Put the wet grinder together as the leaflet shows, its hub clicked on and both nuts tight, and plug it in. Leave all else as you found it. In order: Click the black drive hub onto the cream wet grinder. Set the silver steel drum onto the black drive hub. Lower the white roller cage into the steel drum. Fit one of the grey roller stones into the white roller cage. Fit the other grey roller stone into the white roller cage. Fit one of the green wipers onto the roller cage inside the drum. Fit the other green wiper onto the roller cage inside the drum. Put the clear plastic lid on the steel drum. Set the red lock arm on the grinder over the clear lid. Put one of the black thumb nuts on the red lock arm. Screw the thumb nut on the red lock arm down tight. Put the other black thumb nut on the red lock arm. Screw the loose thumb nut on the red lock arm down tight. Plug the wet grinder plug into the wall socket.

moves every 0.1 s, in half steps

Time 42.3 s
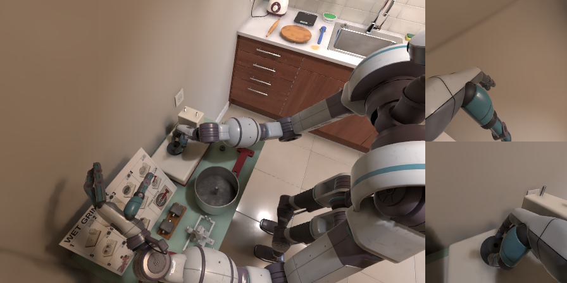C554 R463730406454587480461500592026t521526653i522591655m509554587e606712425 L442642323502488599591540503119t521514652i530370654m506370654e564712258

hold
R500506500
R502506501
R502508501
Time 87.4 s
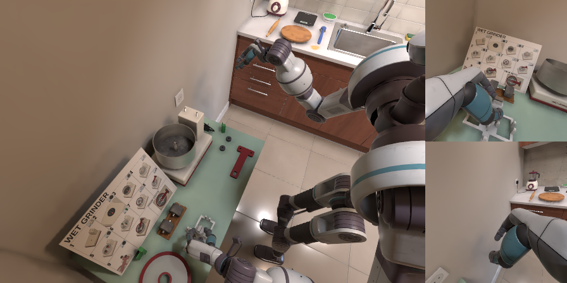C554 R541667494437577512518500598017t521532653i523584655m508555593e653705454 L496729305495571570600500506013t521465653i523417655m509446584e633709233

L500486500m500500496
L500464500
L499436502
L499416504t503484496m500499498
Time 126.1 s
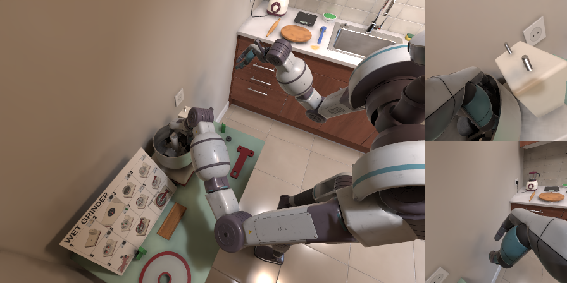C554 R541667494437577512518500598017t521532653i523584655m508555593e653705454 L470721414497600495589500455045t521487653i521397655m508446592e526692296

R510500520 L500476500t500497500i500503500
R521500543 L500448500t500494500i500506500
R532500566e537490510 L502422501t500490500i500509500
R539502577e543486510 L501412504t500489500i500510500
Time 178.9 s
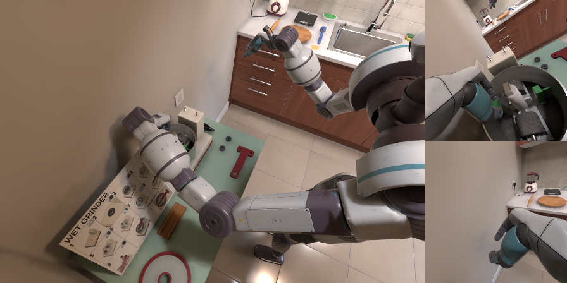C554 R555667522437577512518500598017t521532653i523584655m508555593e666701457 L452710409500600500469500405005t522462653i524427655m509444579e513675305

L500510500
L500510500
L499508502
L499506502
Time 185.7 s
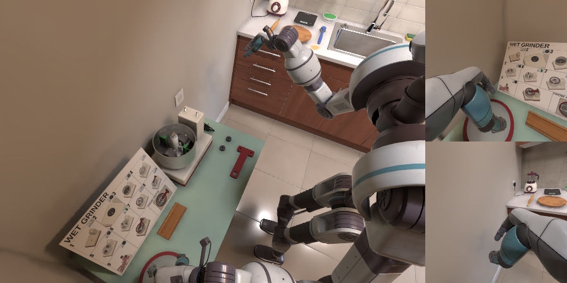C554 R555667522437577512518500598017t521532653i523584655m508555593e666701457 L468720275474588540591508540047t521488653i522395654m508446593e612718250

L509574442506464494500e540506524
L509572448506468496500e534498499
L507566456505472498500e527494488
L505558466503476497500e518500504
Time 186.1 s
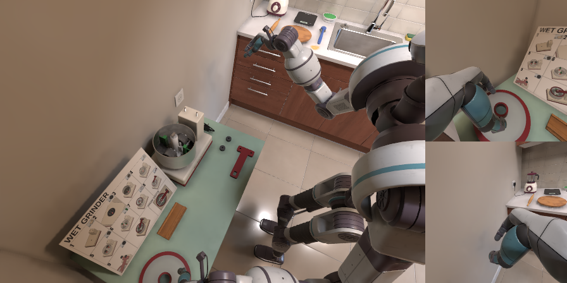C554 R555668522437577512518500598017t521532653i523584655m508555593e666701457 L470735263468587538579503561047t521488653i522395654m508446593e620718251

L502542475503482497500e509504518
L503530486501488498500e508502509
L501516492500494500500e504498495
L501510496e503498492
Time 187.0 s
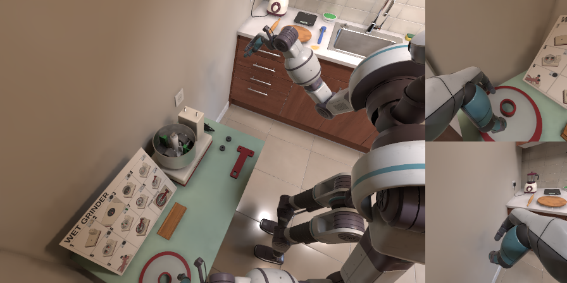C554 R555667522437577512518500598017t521532653i523584655m508555593e666701457 L470742259465586536573501568047t521488653i522395654m508446593e622718252

L494504506
L492506506
L492506506
L494508506
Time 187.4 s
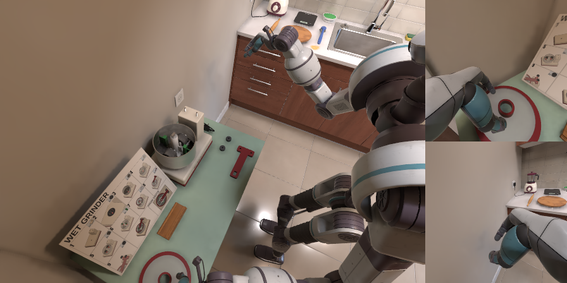C554 R555667522437577512518500598017t521532653i523584655m508555593e666701457 L469743260465586536573501568047t521488653i522395654m508446593e620719253

L493508508
L493506508
L491506508
L494508506
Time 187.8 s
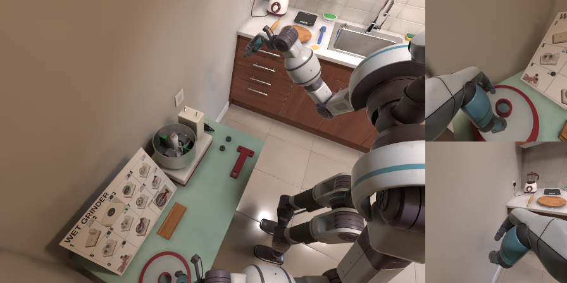C554 R555667522437577512518500598017t521532653i523584655m508555593e666701457 L467744261465586536573501568047t521488653i522395654m508446593e619719255

L494508506
L494508504
L494508504
L494508504
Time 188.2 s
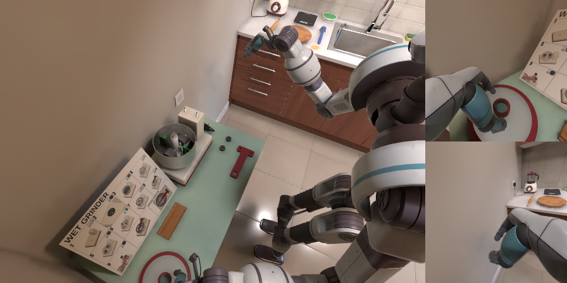C554 R555667522437577512518500598017t521532653i523584655m508555593e666701457 L466746262465586536573501568047t521488653i522395654m508446593e618720256

L494508506e494498498
L496508507e494496492
L496508505e495498490
L496510505e496500492
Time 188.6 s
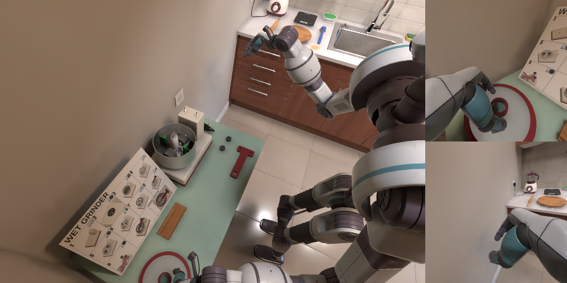C554 R555667522437577512518500598017t521532653i523584655m508555593e666701457 L464748264465586536573501568047t521488653i522395654m508446593e617719255

L494508506e494500498
L494506506500500500500e494500504
L497510503e497498497
L499510502e499496485
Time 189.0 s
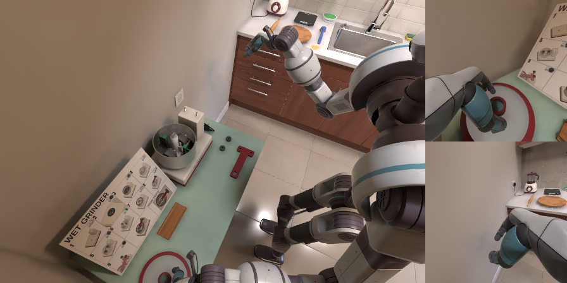C554 R555667522437577512518500598017t521532653i523584655m508555593e666701457 L463750265465587536573501568047t521488653i522395654m508446593e616719254

L500508500e499494483
L500508500e501498492
R500500500 L500500500e501502504
Le500502506
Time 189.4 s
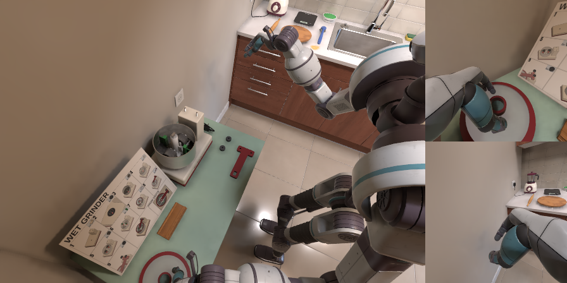C554 R555668521437577512518500598017t521532653i523584655m508555593e666701457 L464751265466587537573500568047t522488653i522395654m508446593e616719252

hold
hold
hold
hold
Lt500496500i500502500
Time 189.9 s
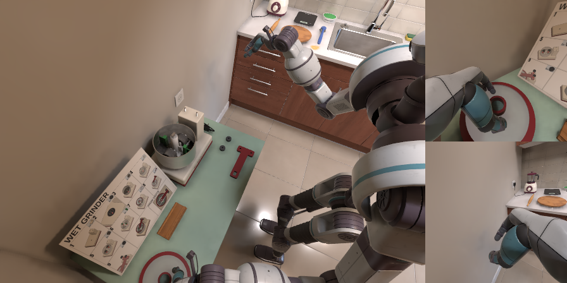C554 R555667522437577512518500598017t521532653i523584655m508555593e666701457 L463751265465587536573500568047t522488653i522395654m508446593e616719253

Lt500493500i500505500
Li500505500
Lt500495500i500505500
Lt500496500i500505500
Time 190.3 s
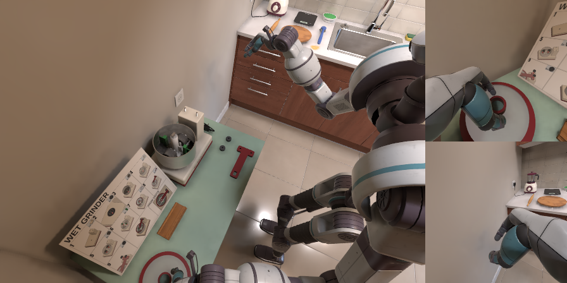C554 R555667522437577512518500598017t521532653i523584655m508555593e666701457 L463751265465587536573500568038t522482653i522401654m508446593e616719253

Li500505500
Lt500497500i500505500
Lt499497500i500505500
Lt499496500i500504500
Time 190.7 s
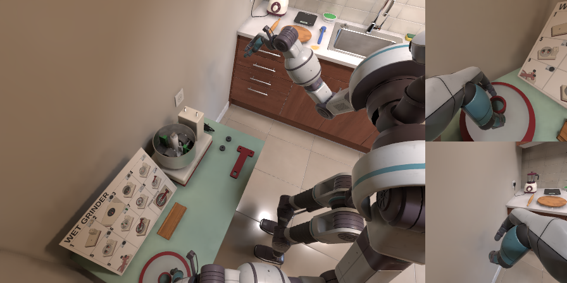C554 R555667522437577512518500598017t521532653i523584655m508555593e666701457 L463750265465587536573501568032t522479653i522407655m508446593e616719253

Li500505500
Lt500496500i499500500
L500502500t500496500i500499500
Lt500497500i501504500
L500504500t500491499i501512499m500500497
Lt500485497i502518497m500501496
Lt500483497i502518496
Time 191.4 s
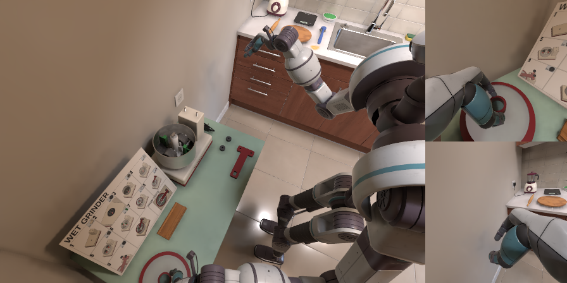C554 R555667522437577512518500598017t521532653i523584655m508555593e666701457 L463750265465586536573501568028t522476653i522409655m508446591e616719253

Lt500482497i503520496m500500496
Li503519496m500500496
Lm500500496
Lt500482496m500500496
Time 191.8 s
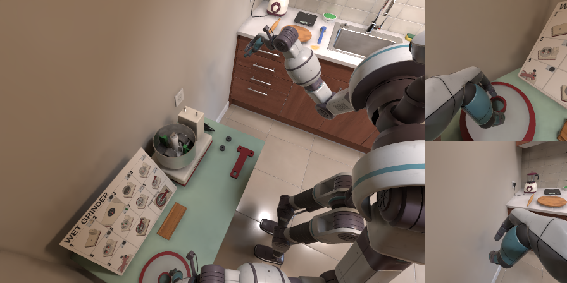C554 R555667522437577512518500598017t521532653i523584655m508555593e666701457 L463751265466586536573500568027t522475653i522410655m508446586e616719253

hold
Lm501500496
hold
L500496500m500499497
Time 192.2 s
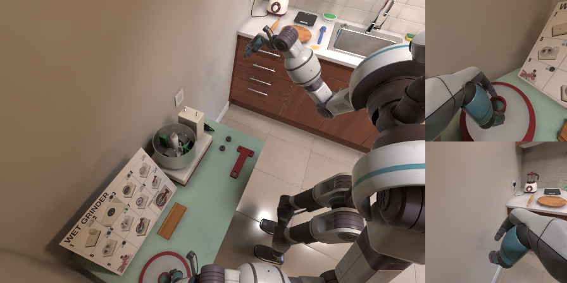C554 R555667522437577512518500598017t521532653i523584655m508555593e666701457 L463751265465586536573500568027t522475653i522410655m509446581e616719253

L500474500
L499446502
L497420508500504500500m500499499
L499406515500506500500
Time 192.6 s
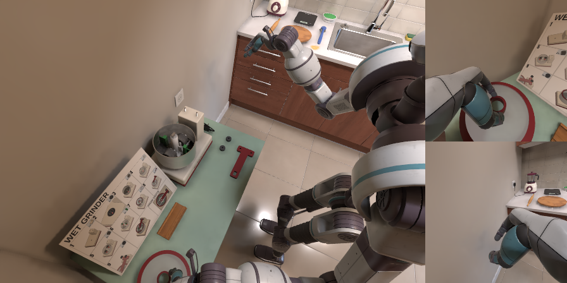C554 R555667522437577512518500598017t521532653i523584655m508555593e666701457 L463741266466587536574501568027t521475653i522410655m509445580e615719251

L499400529500508500500e468494476
L500402544500508500500e460494480
L499408559501510498500e454498493
L499412570501510498500e447500505
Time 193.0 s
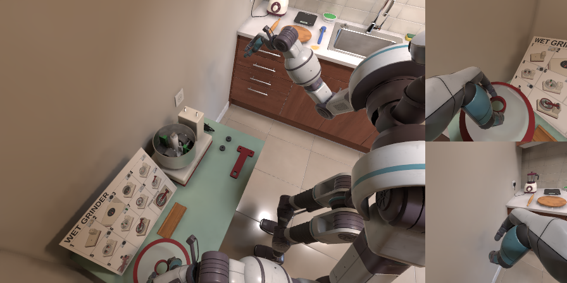C554 R555667521437577512518500598017t521532653i523584655m508555593e666701457 L463721274468587538577501563027t520475653i522410655m509444579e607718248

L499420578500512500500
L498430586500512500500
L499438590501512498500t503482497
L497442594503512499500
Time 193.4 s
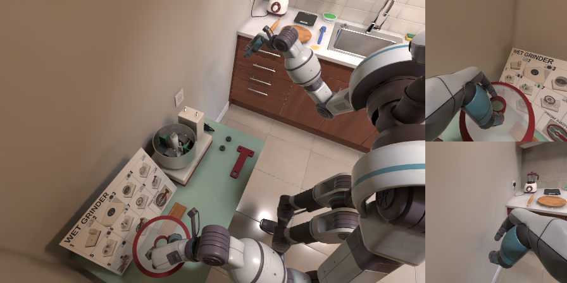C554 R555667522437577512518500598017t521532653i523584655m508555593e666701457 L464705292471587540582501557027t520475653i522410655m509444579e595718253

L499446597502512501500
L500450599500512500500e438500538
L499456601500512500500e438498540
L499460603501512498500e441498548
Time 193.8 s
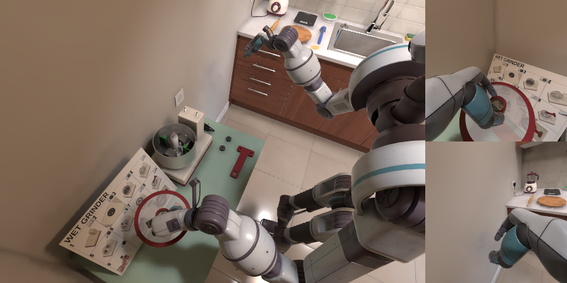C554 R555667522437577512518500598017t521532653i523584655m508555593e666701457 L463695313474587543586501550027t521475653i522410655m509444579e583719261

L499464603501512498500e443496555
L498466605500512500500e446494558
L500472606500512500500e452496560
L499470608502512501500e453494562
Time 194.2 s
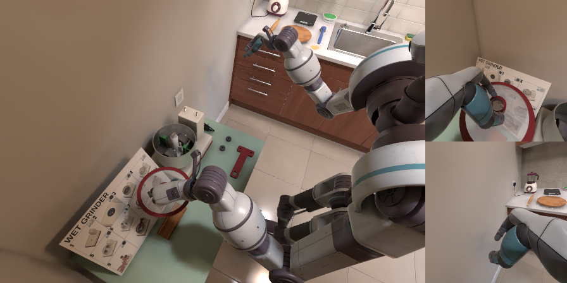C554 R555667522437577512518500598017t521532653i523584655m508555593e666701457 L463688335478587544590501543027t521475653i522410655m509444579e571718273

L499472608502512501500e443484536
L499476608500512500500e437478523
L500482606501510498500e442476529
L499484608503510499500e439472524
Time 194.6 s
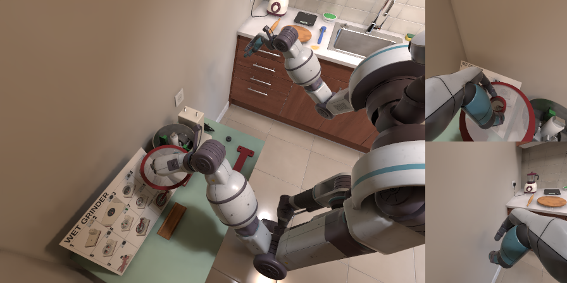C554 R555667521437577512518500598017t521532653i523584655m508555593e666701457 L463683358482587546593501536027t521475653i522410655m509444579e559714281

L499484608502512501500e446474534
L499488608500512500500e442472533
L500492610502510501500e445470536
L500494606502508501500e443466529
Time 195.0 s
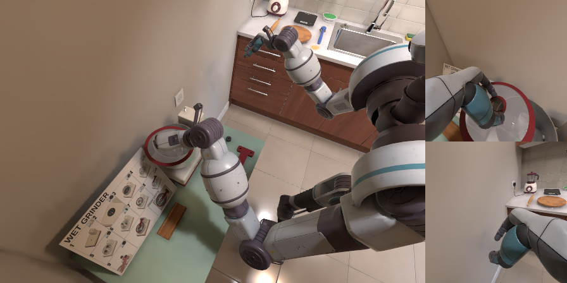C554 R555667522437577512518500598017t521532653i523584655m508555593e666701457 L463681381485587547596501528027t521475653i522410655m509444579e547707288

L501502596503508499500e451468526
L500508580503508499500t504482497e455468514
L500518557502506501500e467476497
L499524534e486490493
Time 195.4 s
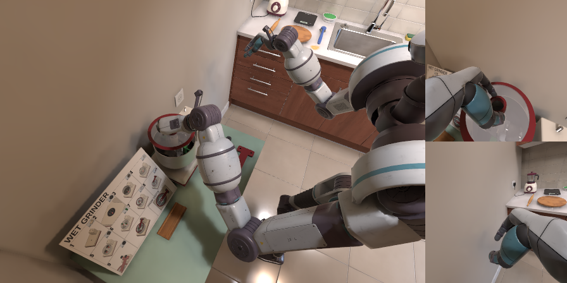C554 R555667522437577512518500598017t521532653i523584655m508555593e666701457 L464683399488587548597501524027t523475653i522410655m509444579e537701292

L499526515
L501516503
L501508498
hold
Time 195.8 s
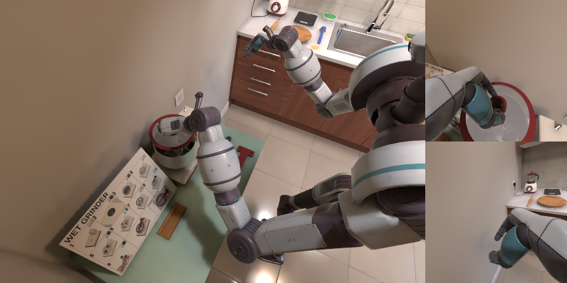C554 R555667522437577512518500598017t521532653i523584655m508555593e666701457 L464687401488587548597501523027t523475653i522410655m509444579e538701291

hold
hold
L500502500
L502506501
L504510499
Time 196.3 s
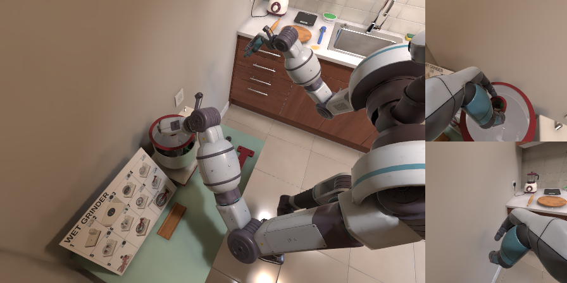C554 R555667522437577512518500598017t521532653i523584655m508555593e666701457 L464687401488587549597501523027t523475653i522410655m509444579e538702291

L504512499t501482496
L503512499
L503510499
L502510501
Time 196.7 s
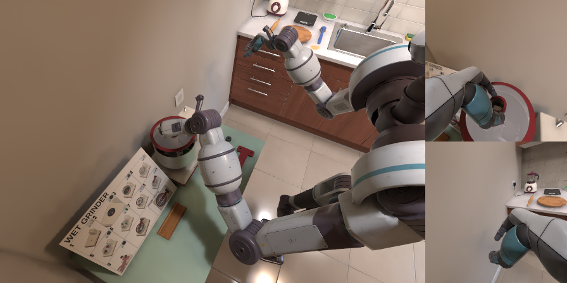C554 R555667522437577512518500598017t521532653i523584655m508555593e666701457 L464690401488587548597501523027t522475653i522410655m509444579e540703290

L500510500
L500512500
L500510500
L500510500
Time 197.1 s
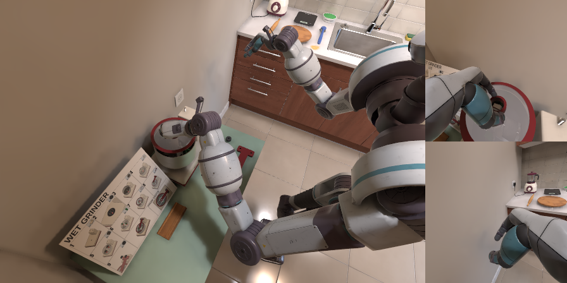C554 R555667522437577512518500598017t521532653i523584655m508555593e666701457 L464692401488587548597501523027t522475653i522410655m509444579e541703290

L501510498
L501512498
L500512500
L500510500
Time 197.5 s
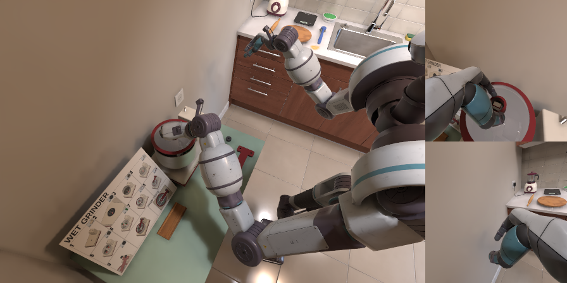C554 R555667522437577512518500598017t521532653i523584655m508555593e666701457 L464695401488587548597501523027t522475653i522410655m509444579e542704289

L502510501
L500510500
L500512500
L500510500e501500492
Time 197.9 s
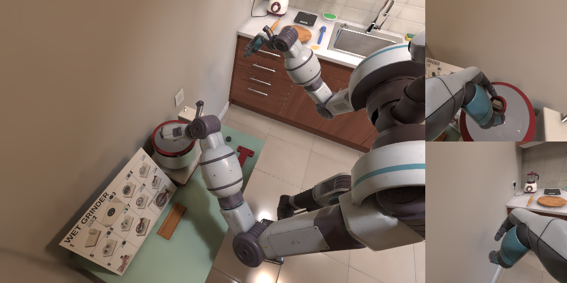C554 R555667522437577512518500598017t521532653i523584655m508555593e666701457 L464697401488587549597501523027t522475653i522410655m509444579e543705289

L500512500
L500510500
L500512500
L500510500
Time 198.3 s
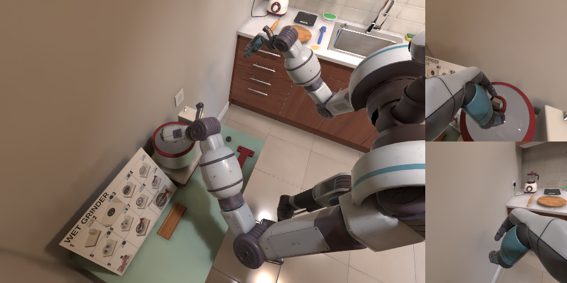C554 R555667522437577512518500598017t521532653i523584655m508555593e666701457 L464700401488587549597501523027t522475653i522410655m509444579e543705288

L501508498
L503508499
L500506500
L499506502
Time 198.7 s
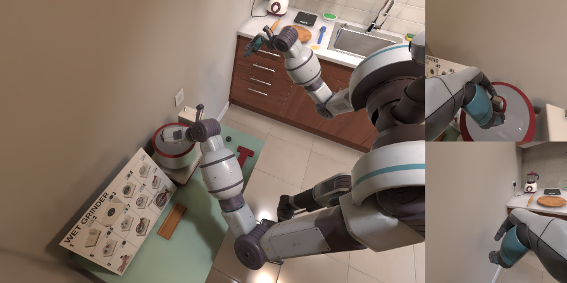C554 R555667521437577512518500598017t521532653i523584655m508555593e666701457 L464701401488587549597501523027t522475653i522410655m509444579e544706287

L500500500
hold
hold
hold
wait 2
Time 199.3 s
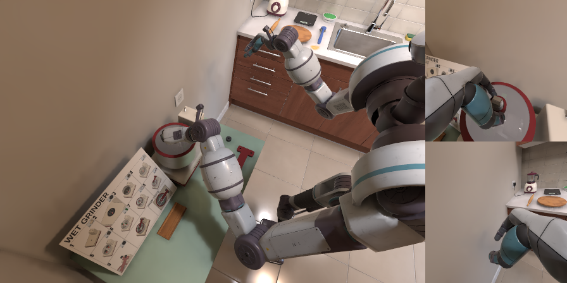C554 R555667522437577512518500598017t521532653i523584655m508555593e666701457 L464701401488587549597501523027t522475653i522410655m509444579e544706287

L499500502t500488498i501512498
Lt500497500i500503500
Lt500501500i500499500
hold
Lt500501500i500499500
hold
Lt500504500i500497500
Lt500508500i500492500m500501505
Lt500509500m500502509
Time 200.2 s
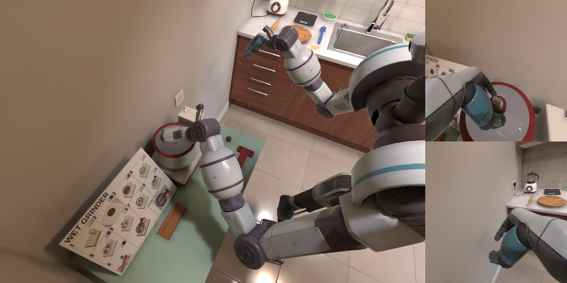C554 R555667522437577512518500598017t521532653i523584655m508555593e666701457 L464701401488587549597501523037t522481653i522403655m509445582e544706287

Lt499508500i499496500m500502509
Lt499505500m500500508
Lm500499505
Lm500499504
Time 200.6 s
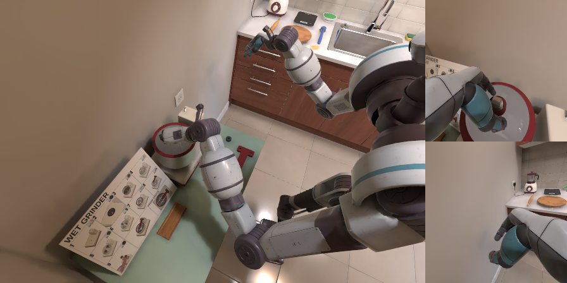C554 R555667522437577512518500598017t521532653i523584655m508555593e666701457 L464701401488587549597501523043t522487653i521400655m509446591e544706287

hold
Lt498500500
Lt498499500
Lt498498500
Rt500499500i499501500 Lt499498500
Rt500493502i499510502 Lt499497500
Rt500478503i499524502
Rt500468502i499533500 Lt499497500
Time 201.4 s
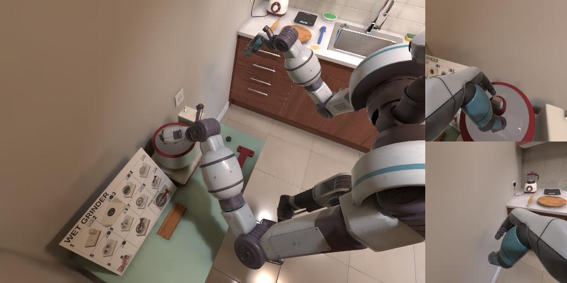C554 R555667522437577512518500598029t521524655i522594657m508555593e666701457 L465701401488587549597500523042t521486653i521400655m509446593e544706288

Rt501466498i500531497 Lt499497500
Rt501473496i500523496
hold
Lt499498500
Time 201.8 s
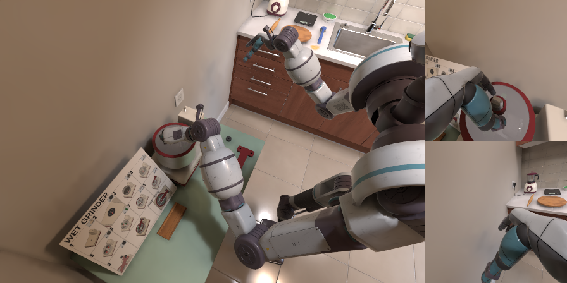C554 R555667522437577512518500598083t522488652i522628653m508555593e666701457 L465701401488587549597500523041t521484653i521400655m509446593e544706288

hold
hold
R500514481501494498500t500506502i500493502 L500478500t499500500i501498500
R499530460501488498500t500510502i500489502 L501454498t499502500i501497500
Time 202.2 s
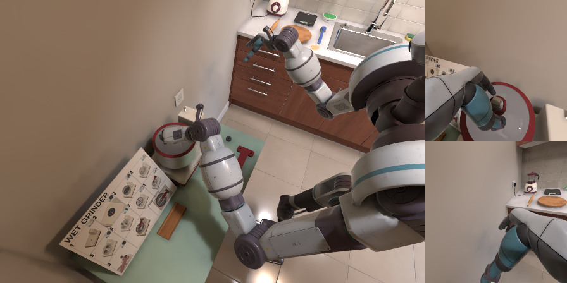C554 R555668520437577511517500599084t522487652i522628653m508555593e667701457 L465700401488587549597500523040t521483653i521400655m509446593e544705288

R500544439501484496500t500512501i500487501 L500430487500498500500t500503500i500497500
R500552426503480497500t500512500i500489500e549516455 L501424473502494501500e476482502
R500558420503476497500t499510500i499490500e560512453 L502430446502488501500t501502500e483488482
R499562415502472494500t499509500i499490500 L504448421502484501500e497496465
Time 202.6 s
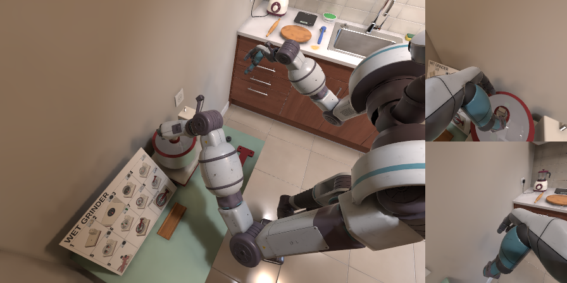C554 R555677508438578505505498600063t522501653i522613655m508555593e677705447 L465687397486586549596501526044t521486653i521398655m509446593e540703288

R498562413502470494500t500510500i500489495 L502458408503482503500e507502456
R497562415502468494500t500509497i501489490 L501464403503480503500e511504451
R497564415502468494500t501510491i501494492 L501472403502480501500e512504451
R499562415502468494500t501510486i501497492 L501470403502480501500e512502451
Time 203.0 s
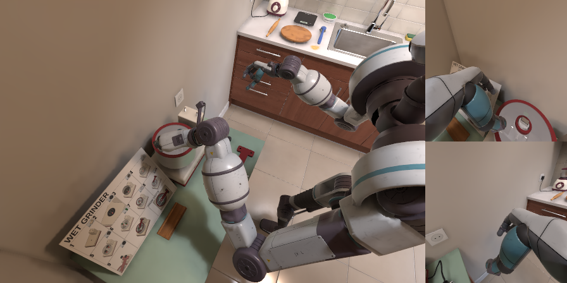C554 R555691489442581494483496598043t522512652i522598648m508555593e690704439 L465678377478584549592502539045t521487653i521397655m509446593e542703278

R497564415502468494500t501505492i502497493 L502472401501480503500e513502450
R497564415502466494500t500501495i501497494 L502474401501480503500e513502450
R497562415502466494500t501502496i500500501 L503478412502482501500e513500456
R497562415503466492500t501505495i500498502m501499499 L501478424502484501500e509498461
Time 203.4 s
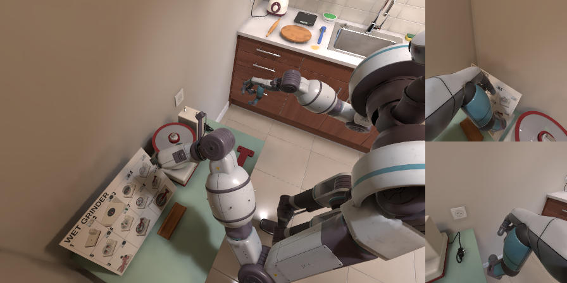C554 R555704470448584483460495592035t523520642i524595640m508555593e701701434 L465672357469583547585502552045t521487653i521397655m509446593e545704267

R497564416501466492500t500501498i500500499m500499500 L500482439502488501500
R497566416500466494500t499500501i500498499 L499486453500492500500
R497562415502468494500t500503501i501496498m500500498 L500488468499494502500
R497562415502468494500t501508499i501492498m500500496 L500494481
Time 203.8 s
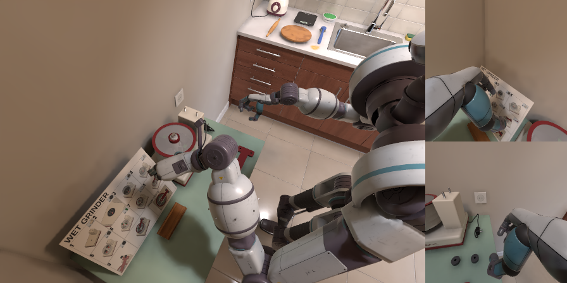C554 R554719449459587472437495578031t523522639i524593641m508554592e706698434 L465668344465582546581502559045t521487653i521397655m509446593e546703262

R497562415502468494500t501507499i501494498 L501498492
R497564415502468494500t500496498i499504499m500500503 L499500497
R497564415500470494500i499507500
R497562415500472494500e488500515
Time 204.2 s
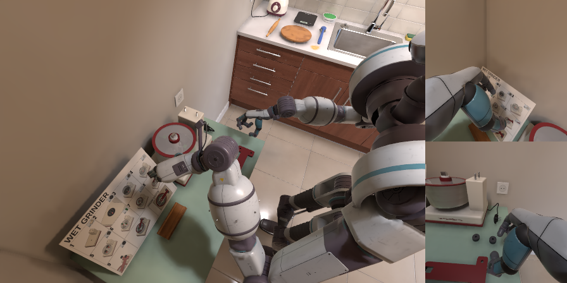C554 R554731432468589467423496564026t524526637i524591639m508554591e707697436 L465667343464582545581502559045t521487653i521397655m509446593e547703261

R497556423502476494500e485504512
R497550434501480496500
R497538446501484496500
R500532458499488497500
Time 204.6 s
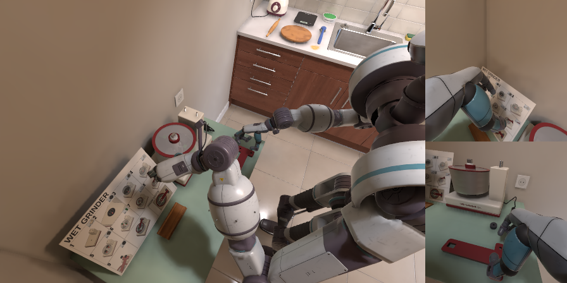C554 R554743415478591463413499549032t523522637i524595639m508554593e704698437 L465667343464582545581502559045t521487653i521397655m509446593e546703261

R499520472499492497500
R499512483
R498506493500498500500
hold
